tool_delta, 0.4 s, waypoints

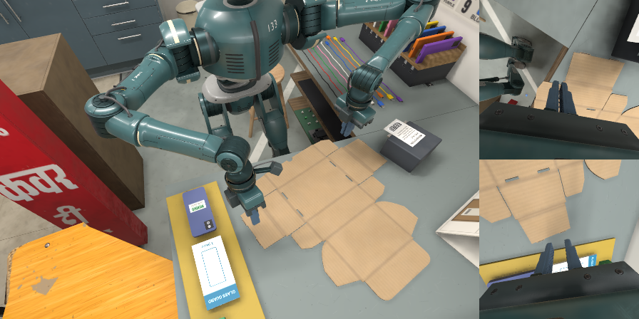R -13 624 268, 15 96 -25, 46 -29 -84, 23. L 305 660 572, 0 100 0, 53 0 -85, 4. Base. Camera 724, -6 81 58, 100 7 0

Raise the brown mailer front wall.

R555551548488502494477 L494501527499499497496
